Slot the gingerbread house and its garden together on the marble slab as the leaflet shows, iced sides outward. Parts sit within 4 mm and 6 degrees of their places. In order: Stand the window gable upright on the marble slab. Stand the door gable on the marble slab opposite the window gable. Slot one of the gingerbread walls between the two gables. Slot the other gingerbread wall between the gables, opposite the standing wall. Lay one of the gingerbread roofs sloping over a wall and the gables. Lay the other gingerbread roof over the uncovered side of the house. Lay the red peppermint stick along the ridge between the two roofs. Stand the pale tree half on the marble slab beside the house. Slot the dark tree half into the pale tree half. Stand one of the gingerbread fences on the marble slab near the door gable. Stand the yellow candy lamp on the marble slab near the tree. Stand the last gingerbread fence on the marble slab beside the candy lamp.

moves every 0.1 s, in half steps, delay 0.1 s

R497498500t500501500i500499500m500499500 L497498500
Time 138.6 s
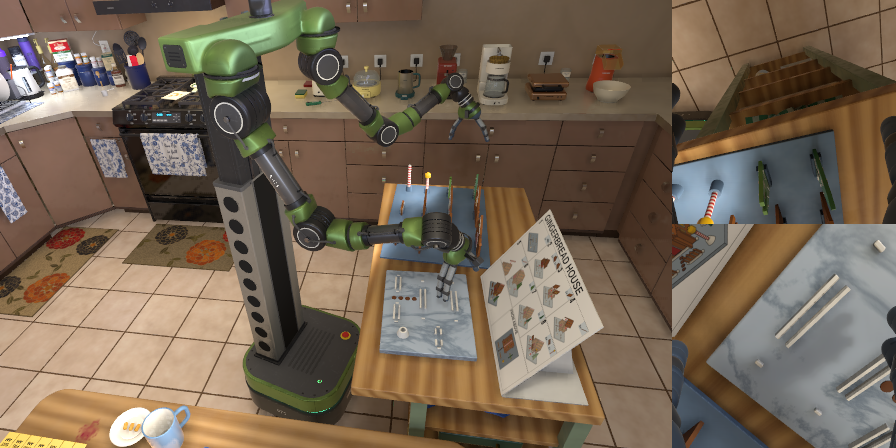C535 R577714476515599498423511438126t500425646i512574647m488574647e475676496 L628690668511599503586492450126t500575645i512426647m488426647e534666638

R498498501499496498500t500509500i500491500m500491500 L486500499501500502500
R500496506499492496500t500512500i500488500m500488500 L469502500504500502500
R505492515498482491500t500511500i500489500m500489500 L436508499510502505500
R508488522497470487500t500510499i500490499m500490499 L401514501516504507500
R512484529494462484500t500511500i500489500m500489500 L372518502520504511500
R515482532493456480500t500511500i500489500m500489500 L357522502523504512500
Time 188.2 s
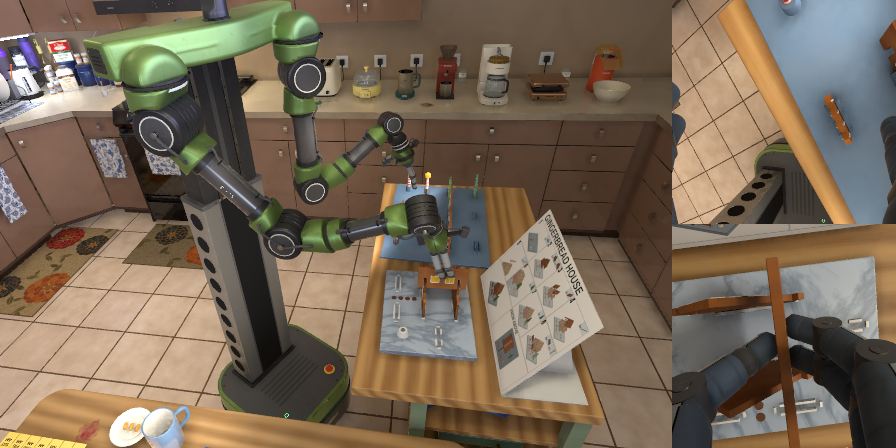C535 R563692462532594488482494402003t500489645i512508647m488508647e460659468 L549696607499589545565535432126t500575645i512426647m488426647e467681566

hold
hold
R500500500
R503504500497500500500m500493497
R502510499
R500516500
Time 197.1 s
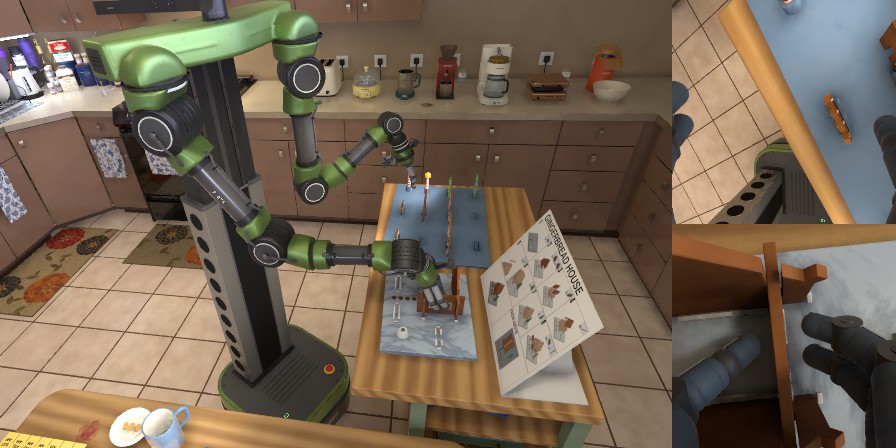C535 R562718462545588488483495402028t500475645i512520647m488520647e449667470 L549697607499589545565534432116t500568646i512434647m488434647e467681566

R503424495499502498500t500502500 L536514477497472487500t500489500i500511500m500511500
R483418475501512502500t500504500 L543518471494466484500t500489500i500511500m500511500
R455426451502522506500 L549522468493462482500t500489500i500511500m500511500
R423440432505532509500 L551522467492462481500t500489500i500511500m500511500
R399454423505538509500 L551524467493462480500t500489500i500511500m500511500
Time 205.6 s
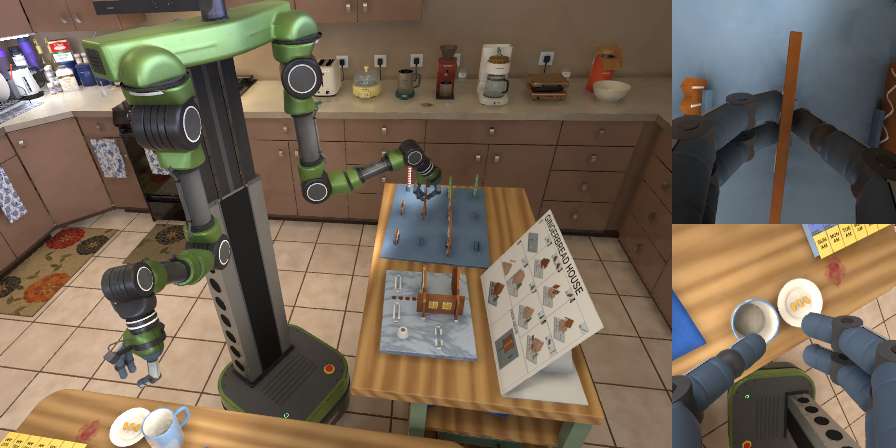C535 R379696394456590490420466549024t500479645i512520647m488520647e400681482 L573715597501594535598506480003t500512645i512492646m488492646e472681567

L493442427500528500500
L489444398500540500500
L488448381500546500500
L488452373500550500500
L487454369498552501500
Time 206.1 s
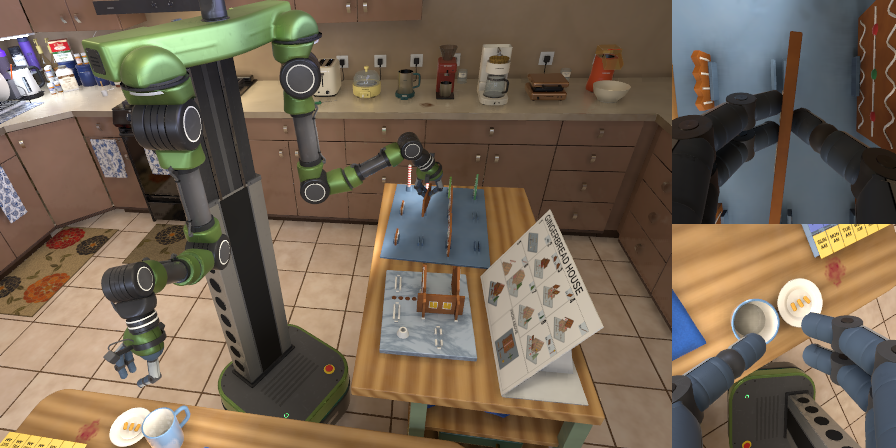C535 R379696394456589490420466549024t500479645i512520647m488520647e400681482 L572705584507593535593507463003t500512645i512492646m488492646e471681567

L486456370500552503500
L486458370498552501500
L486458370498552501500
L486458370498552501500
L486460370498552501500
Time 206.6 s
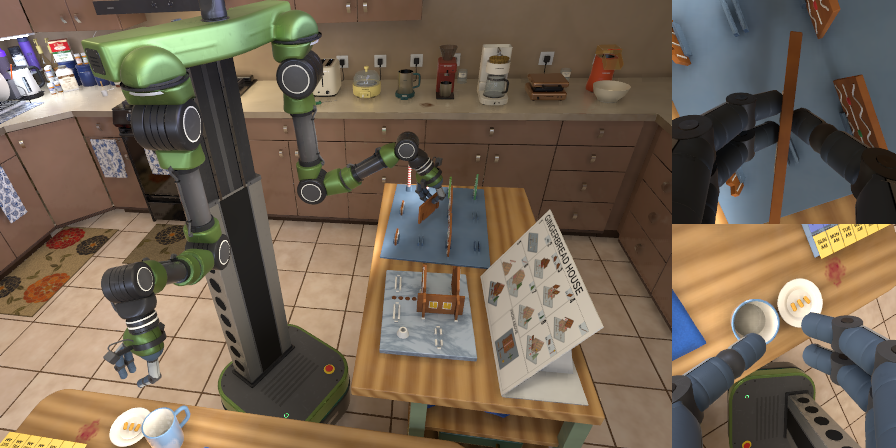C535 R379696394456590490420466549024t500479645i512520647m488520647e400681482 L570696558518593531575507434003t500512645i512492646m488492646e471681567

L485462373499552498500
L487468371497552500500
L487474371497552500500
L491482370498552501500
L493488369498552501500
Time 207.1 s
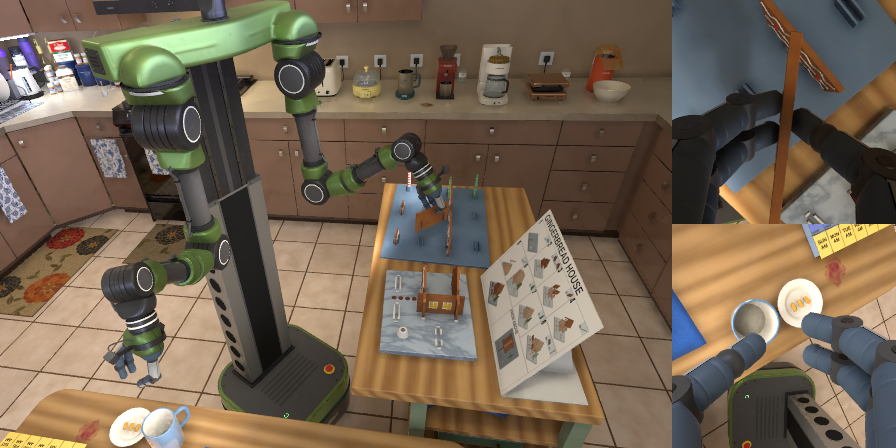C535 R379696394456590490420466549024t500479645i512520647m488520647e400681482 L568690533527593523548507413003t500512645i512492646m488492646e476681564

L494490368498552501500
L494492368497552500500
L493496369497552500500
L494498371497552500500
L493502379498550501500
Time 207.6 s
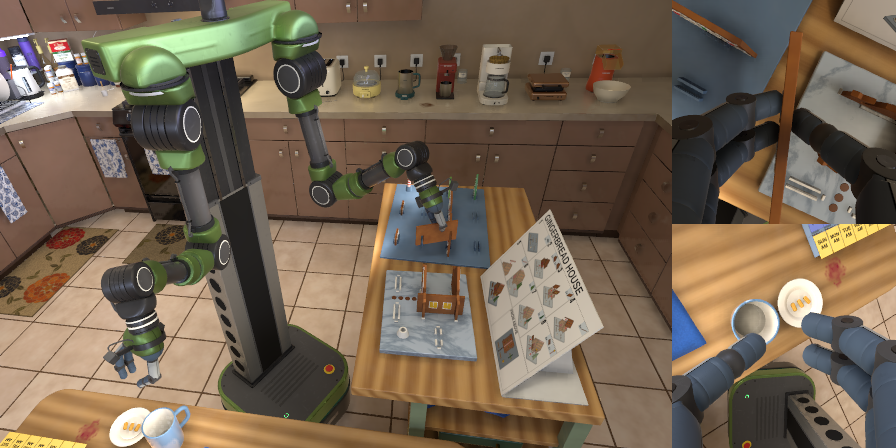C535 R379696394456590490420466549024t500479645i512520647m488520647e400681482 L567688507533594512516507402003t500512645i512492646m488492646e484680557

L494506392498544501500
L494516423498532501500
L498524454497520500500
L498522483
L499514496
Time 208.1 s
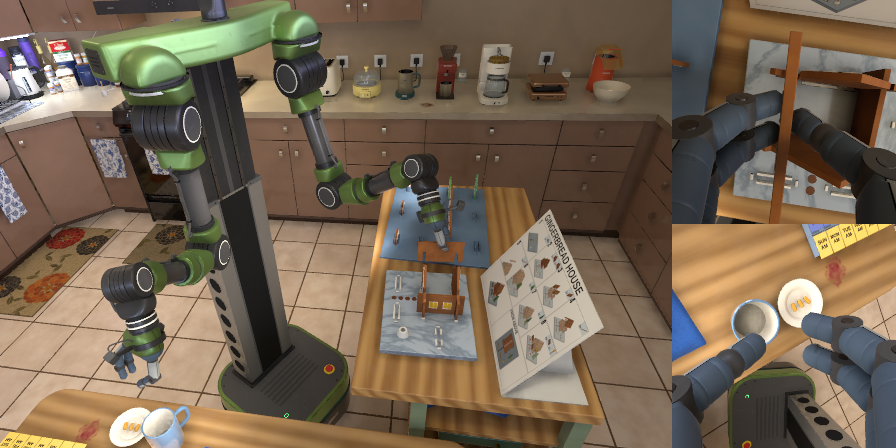C535 R379697393456590491420466549024t500479645i512520647m488520647e400681482 L567690488535594503489507401003t500512645i512492646m488492646e490678551

hold
hold
hold
hold
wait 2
L500498503
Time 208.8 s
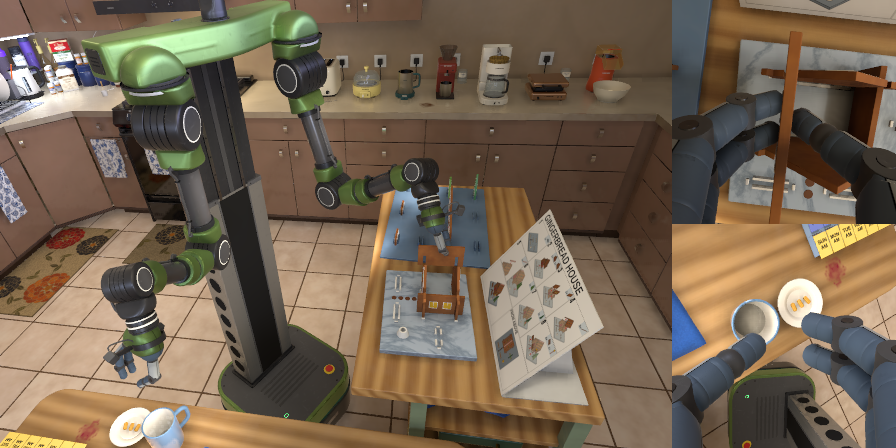C535 R379696394456590491420466549024t500479645i512520647m488520647e400681482 L567692487535594501488506401003t500512645i512492646m488492646e489678551

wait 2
L501500504501500502500
L504502505
L502510506500500503500
L501518504
L500528503
L500534503
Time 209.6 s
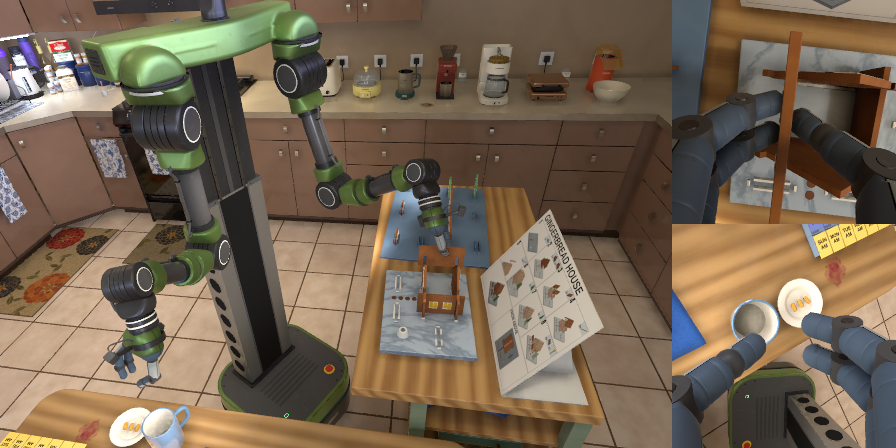C535 R379696394456590491420466549024t500479645i512520647m488520647e400681482 L567693487534594501487506401003t500512645i512492646m488492646e489678551

L500540503
L498542504
L498544501
L498542501
L498538501
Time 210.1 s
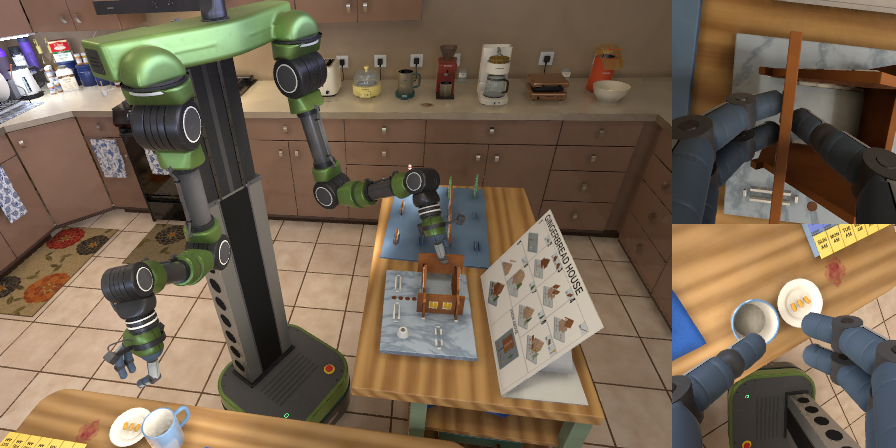C535 R379696394457590491420466549024t500479645i512520647m488520647e400681482 L567701488533594501488506401003t500512645i512492646m488492646e487679553

L498534504
L498528504
L498524504
L500516503
hold
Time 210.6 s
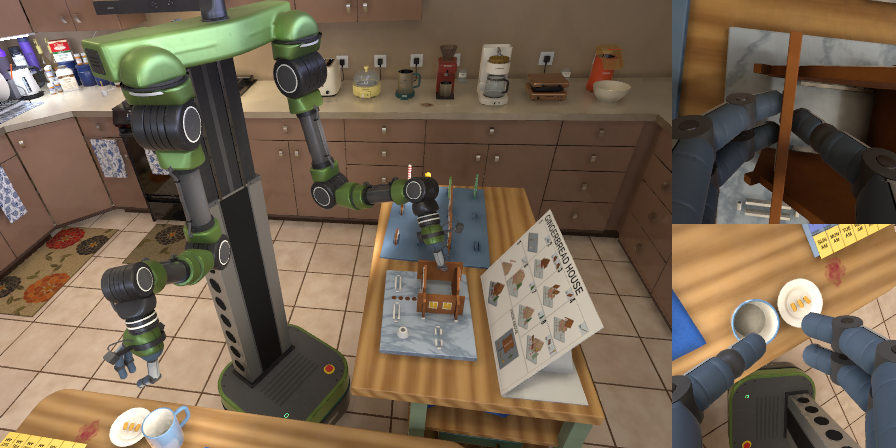C535 R379696394456590491420466549024t500479645i512520647m488520647e400681482 L567708488534594501488506401003t500512645i512492646m488492646e485679555

hold
L498500501
hold
hold
L498508501t500493497i500505498m500505498
L500520503
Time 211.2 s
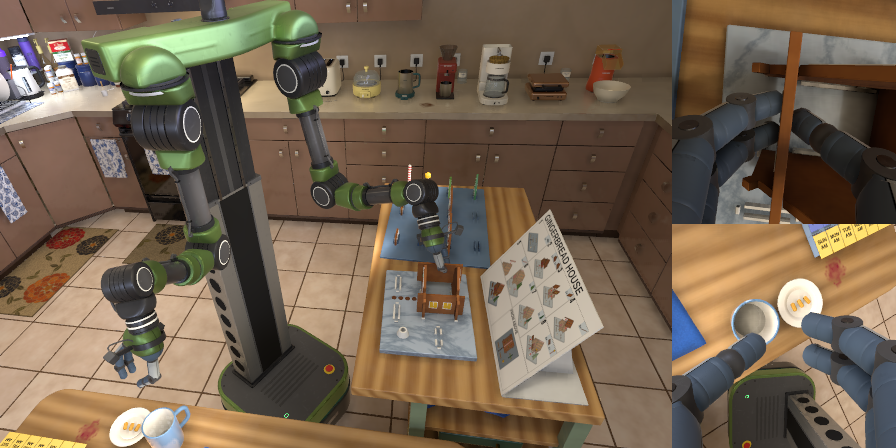C535 R379696394456590491420466549024t500479645i512520647m488520647e400681482 L567709488534594501488506401003t500512645i512492646m488492646e485679555

L498530504
L498534504
L498532504
L498528501
hold
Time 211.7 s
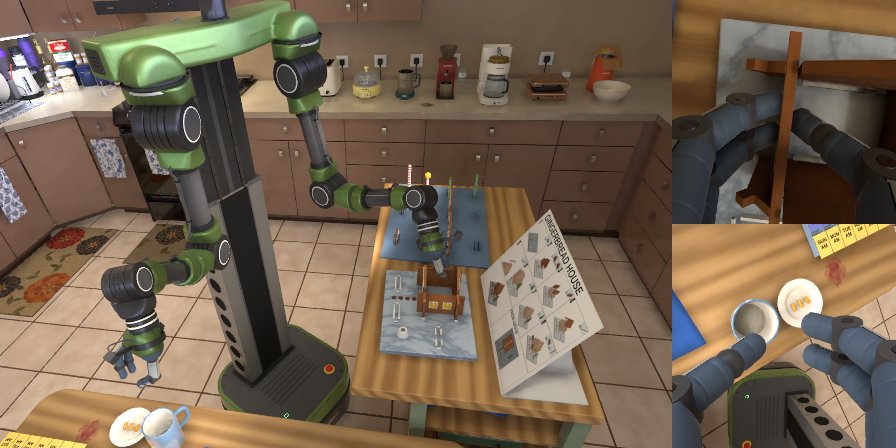C535 R379696394456590491420466549024t500479645i512520647m488520647e400681482 L567714488534594501488506401003t500512645i512492646m488492646e484680556

L498510501
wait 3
Lt500497499i500502499m500503499
Lt500501500i500501500m500501500
Lt500502500i500499500m500498500
Lt500503500i500497500m500497500
Lt500503500i500496500m500496500
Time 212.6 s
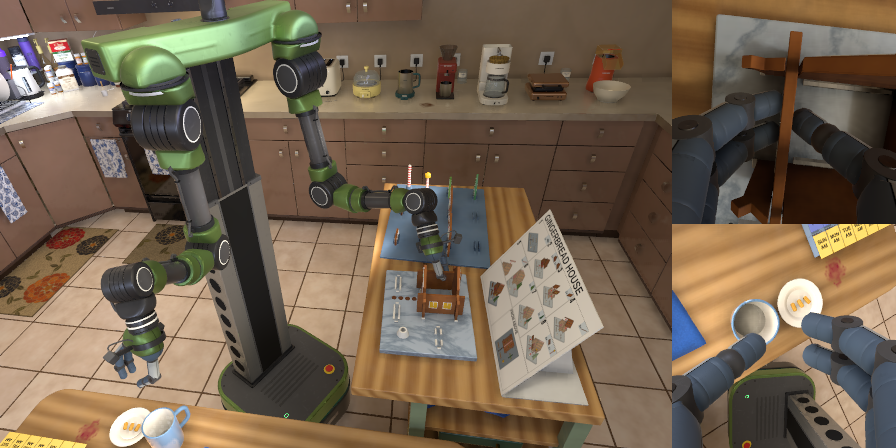C535 R379696394457590491420466549024t500479645i512520647m488520647e400681482 L567716488534594501488506401005t500513645i512491647m488491647e483680556

Lt500508500i500490500m500491500
Lt500506500m500491500
hold
hold
hold
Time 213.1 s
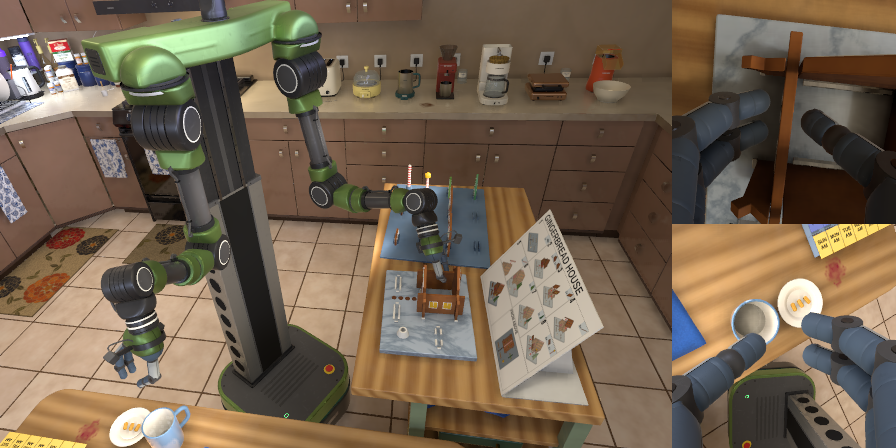C535 R379696394456590491420466549024t500479645i512520647m488520647e400681482 L567716488534594501488506401022t500520645i512482647m488481647e483680556

L497490503
L491474502
L483454502
L477436501
L482436518499502496500t500509500i500491500m500492500
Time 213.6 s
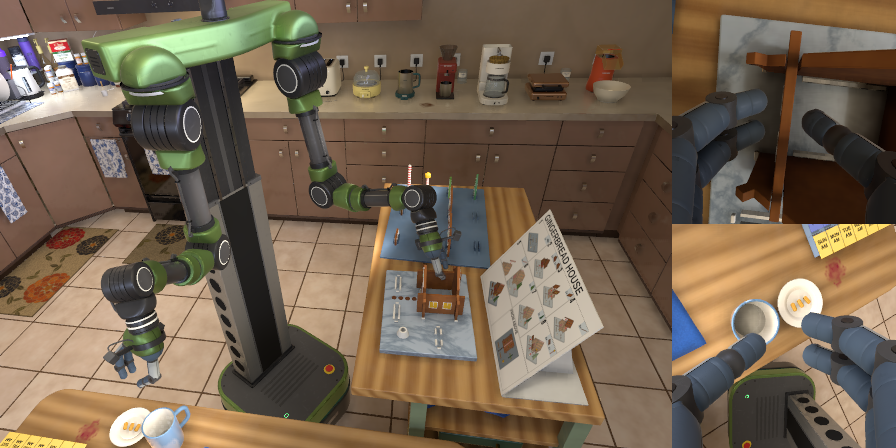C535 R379696394456590491420466549024t500479645i512520647m488520647e400681482 L566712488534594501488506401023t500521645i512481647m488480647e483680556

L498448549497504490500t500517500i500483500m500483500
L512466587493506482500t500524500i500476500m500476500
L519478621490508477500t500527500i500473500m500473500
L522488642489510472500t500528500i500472500m500472500
L520494652488510468500t500528500i500471500m500472500
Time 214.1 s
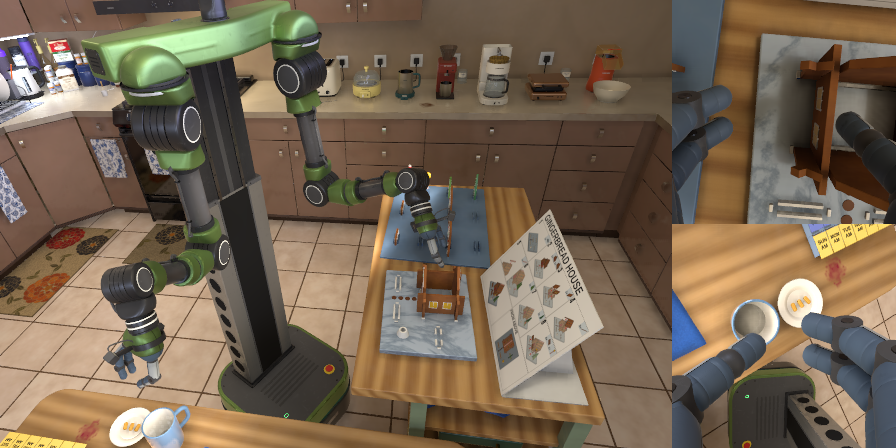C535 R379697393457590491420466549024t500479645i512520647m488520647e400681482 L567704500542591496485503401077t500548646i512454647m488454647e478681561

L518502656490510467500t500522500i500477499m500477499
L517506654490508467500t500514499i500486499
L518510656491506465500m500494499
L520512655490506464500
L520516655491504462500
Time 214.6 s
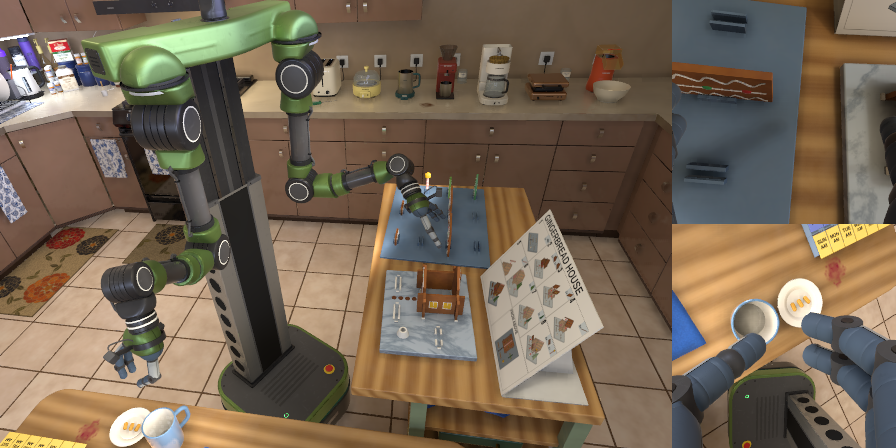C535 R378696394457590491420466549024t500479645i512520647m488520647e400681482 L571705529559579487479500402126t500575645i512426647m488426646e461681569

L518522653492504460500
L518526653492502460500
L518532653492500457500
L523534652491498455500
L524538651491498453500
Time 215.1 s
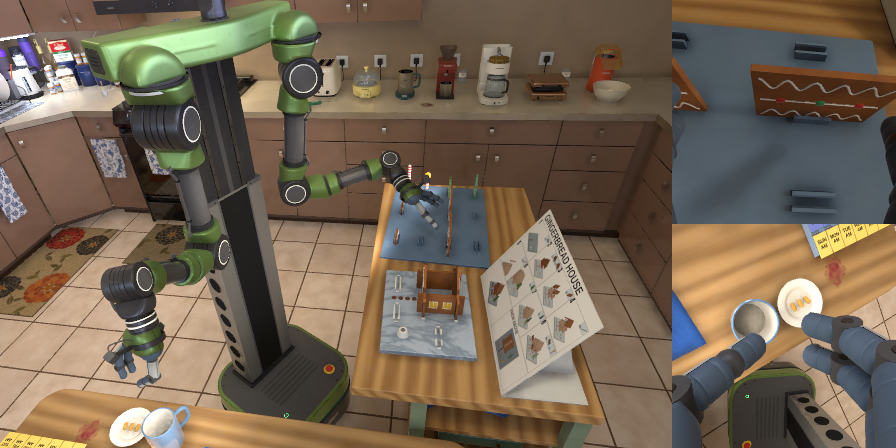C535 R378696394457590491419466549024t500479645i512520647m488520647e400681482 L575709558577561480476499403126t500575645i512426647m488426646e454680563

L526540649490498451500
L524542648490498451500
L521538632491496455500
L517530609493496464500
L511520575496496474500
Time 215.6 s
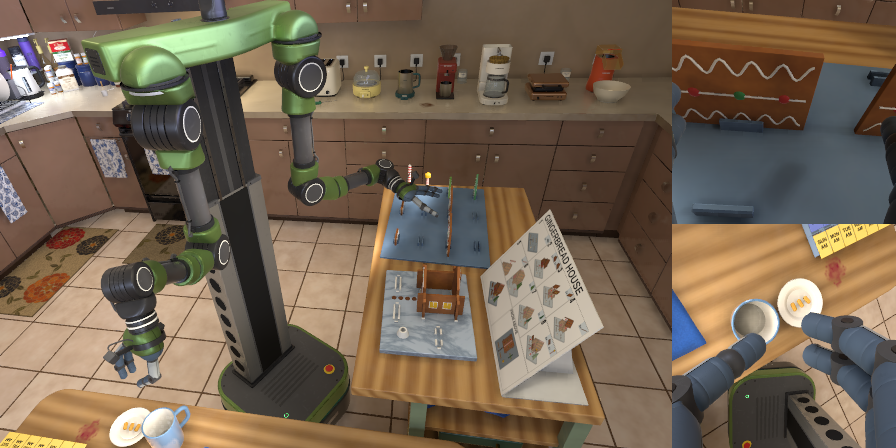C535 R379696394457590491419466549024t500479645i512520647m488520647e400681482 L581716585592532477476499403126t500575645i512426647m488426646e465681564

L505510543
hold
hold
L498498501500500500500
hold
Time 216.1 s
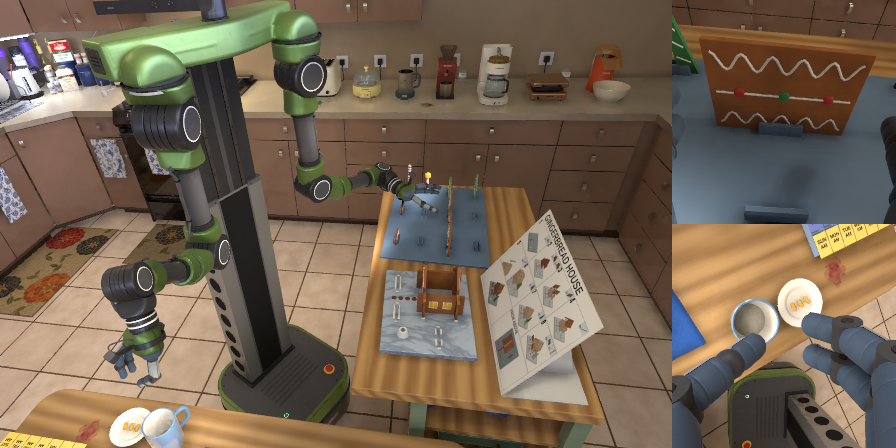C535 R379696394456590490420466549024t500479645i512520647m488520647e400681482 L582718592595524478477500403126t500575645i512426647m488426646e470681568

hold
Lt500502499i500498499m500498499
Lt500509496i500491496m500491496
Lt500519489i500481489m500481489
Lt500523484i500476484m500476484
Lt500519485i500479485m500479485
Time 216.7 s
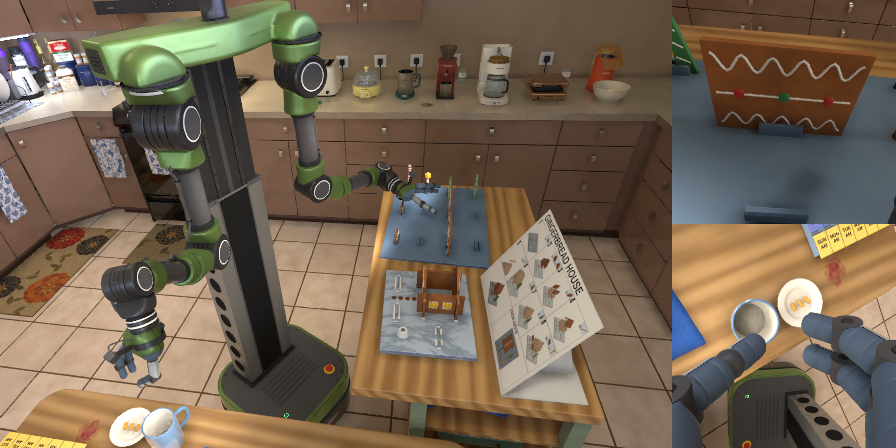C535 R379696394456590490420466549024t500479645i512520647m488520647e400681482 L582718592594524478477500403126t500588639i512415641m488414640e470681568

hold
Lm500494496
hold
Li500499499
L507502496t500491506i500510506m500511506
L523508493t500487509i500513508m500514508
L539512490t500487509i500513508m500512507
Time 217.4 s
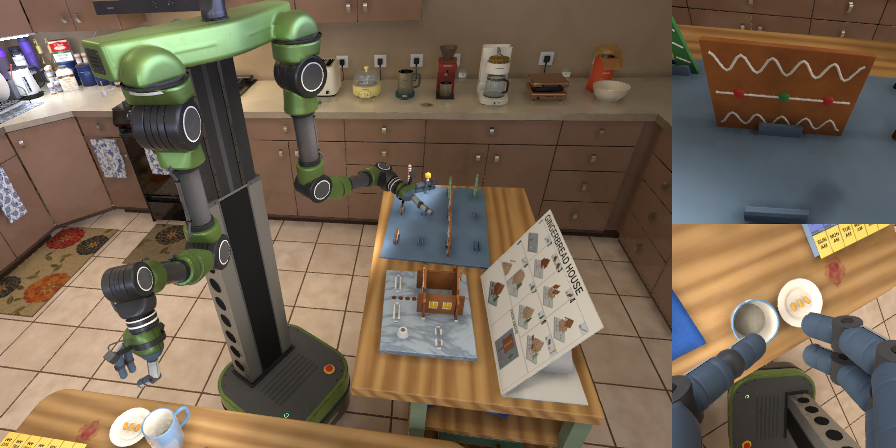C535 R379696394456590490420466549024t500479645i512520647m488520647e400681482 L582718592594524478477500403126t500599630i512401630m488400630e470681568

L553514488t500499501i500502501m500501501
L555514487t500497502i500504502m500503502
L551512488i500503502m500503502
L538508491i500504503m500506504
L523504496i500503503
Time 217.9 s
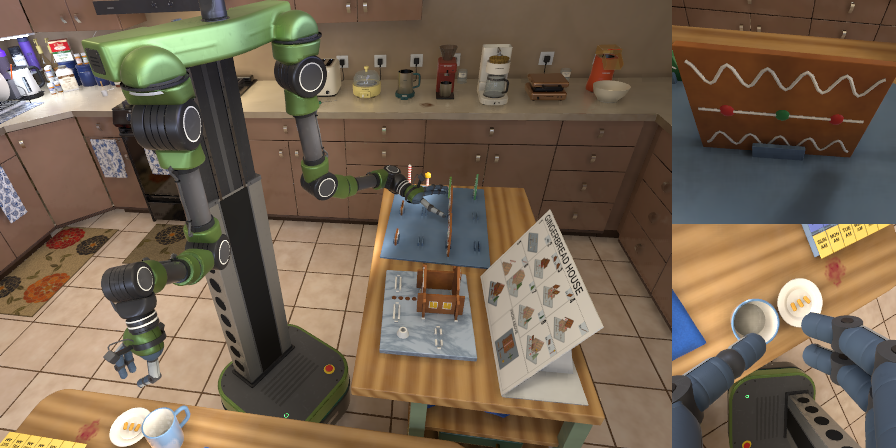C535 R379696394456590490420466549024t500479645i512520647m488520647e400681482 L591720590594524478477500403126t500588638i512412637m488411637e476681571

Lt500497502i500501500m500502501
Lt500499500i500502501m500502501
Lt500496503i500505503m500504503
Li500503502
Li500503502
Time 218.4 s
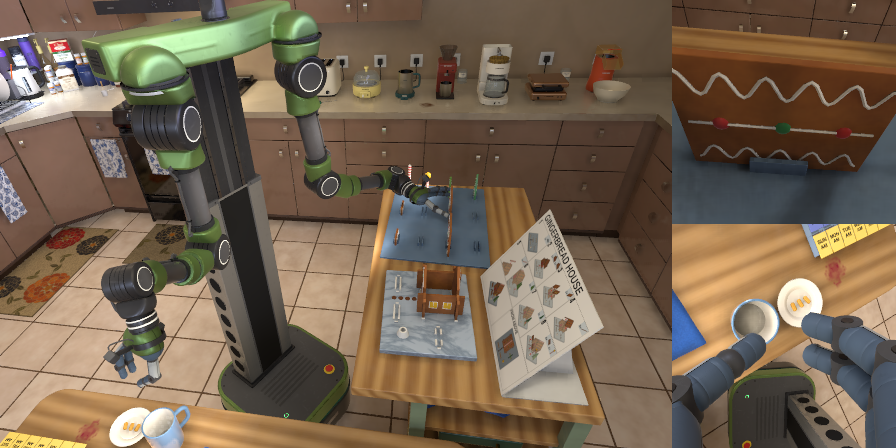C535 R379696394456590490420466549024t500479645i512520647m488520647e400681482 L594721589594524478477500403126t500585639i512416640m488416640e478681573

Lt500495503i500503502m500505503
Lt500494503i500503502m500505503
L497500500t500494503i500503502m500505503
Lt500495502i500503502m500505502
Li500503502m500505502
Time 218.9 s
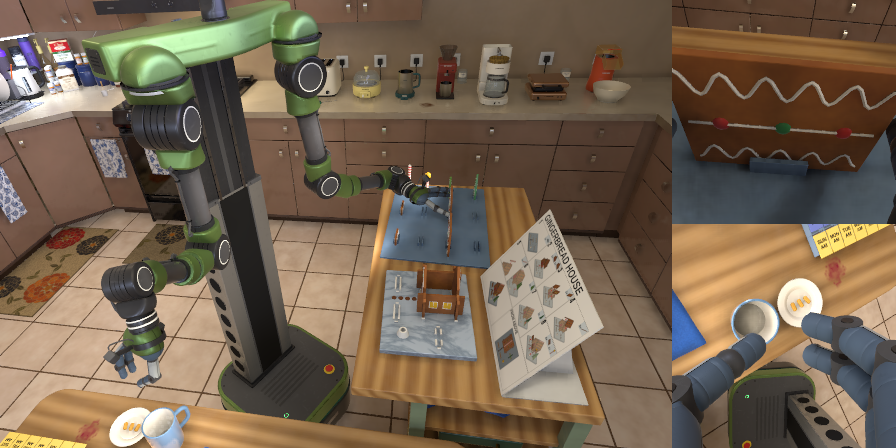C535 R379696394456590490420466549024t500479645i512520647m488520647e400681482 L594721589594524478477500403126t500577644i512420643m488422644e478681573

Lt500494501i500504502m500504502
Lt500494500i500504502m500505501
Lt500499501i500504502m500502501
Lt500498501i500499500m500503501
Lt500492503i500502501m500506503
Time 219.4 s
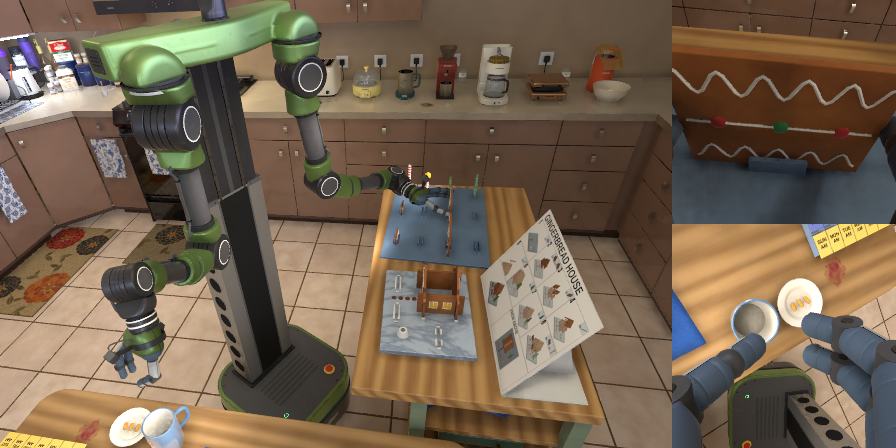C535 R379696394456590490420466549024t500479645i512520647m488520647e400681482 L594721589594524478477500403126t500573645i512424645m488426646e478681573

Lt500487504i500505502m500509504
Lt500486504i500509503m500512504
hold
Lm500513504
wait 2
L498484501
L500468500
L502448499500502497500
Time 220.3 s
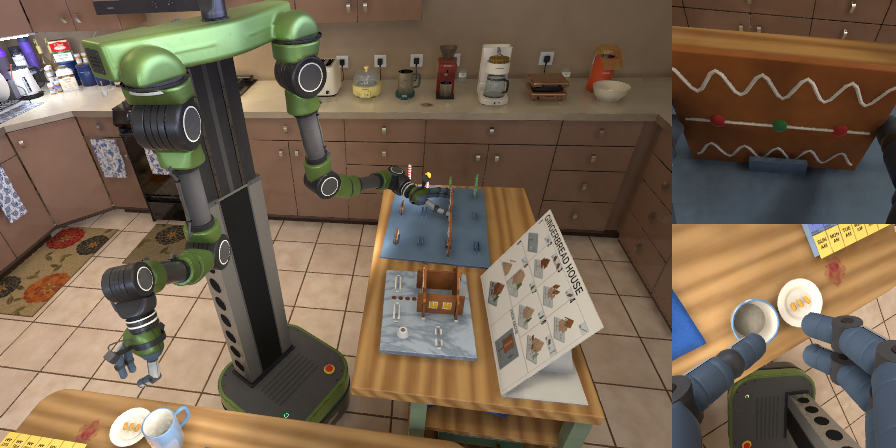C535 R379696394456590490420466549024t500479645i512520647m488520647e400681482 L594721589594524478477500403126t500571646i512425646m488426646e477681573

L503436495503508495500
L513420481512522487500
L524410464519536479500
L532410446528548471500
L534418432532556467500
